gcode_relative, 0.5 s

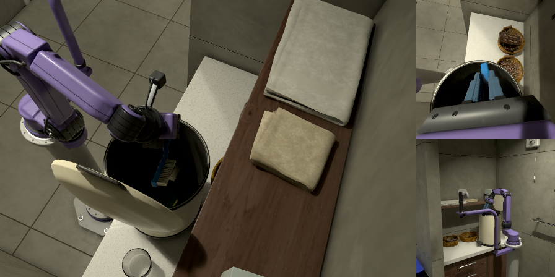R 415 18 400, 8 53 -84, 94 23 23, 18. Camera 580 -294 1039, -10 44 -89, 92 38 9

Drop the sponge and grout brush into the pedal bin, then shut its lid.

G91 G1 X-19.1 Y-10.0 Z-92.6 A-10.1 B-1.9 C1.9 S0.3
